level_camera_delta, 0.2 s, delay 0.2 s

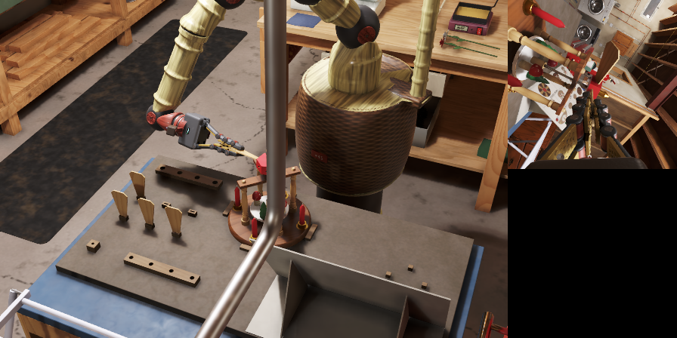R -72 1019 1377, 80 0 -60, 30 -87 40, 2. Base. Camera 1245, -2 62 79, 100 3 0

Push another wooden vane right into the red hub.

R505500496500500500498 B500500500
